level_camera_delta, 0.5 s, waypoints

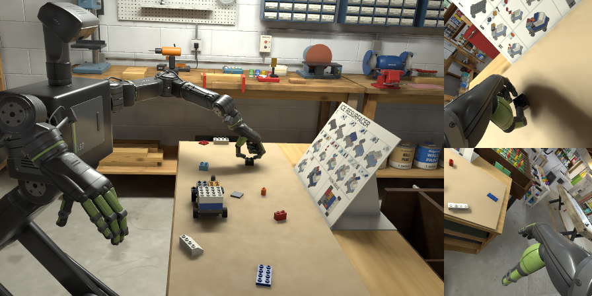R -213 375 624, 0 100 0, 97 0 -24, 96, tips 15 -12 123, 21 106 124, 4 106 125, -13 107 122, -28 104 102. L 126 533 1400, 0 100 1, -100 0 3, 14, tips 17 -26 106, 17 -67 108, 6 -44 74, -10 -40 66, -22 -39 60. Base. Camera 563, 2 33 94, 100 -5 0

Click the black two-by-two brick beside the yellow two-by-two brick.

R500500500 L500502500500501500493t501495500i501505499m500500500r500500500l500500500 B500500500
